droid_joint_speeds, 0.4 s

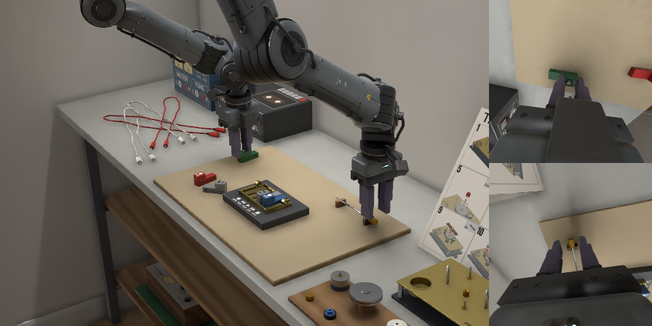R joints 15 11 -19 51 -30 -58 -48, 440 -229 56, 0 0 -100, -100 0 0, 35. L joints 6 12 -19 59 -26 -58 -44, 388 225 39, 0 0 -100, -100 -10 0, 23. Torso joints 786. Base. Camera -456 -1271 807, 45 79 -42, 86 -51 -5

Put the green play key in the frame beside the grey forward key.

[0.00, 0.00, 0.00, 0.00, 0.00, 0.00, 0.00, 0.63, -0.11, 0.01, 0.09, 0.30, -0.12, -0.20, 0.09, 0.86, 0.000, 0.000, 0.000, 0.000]
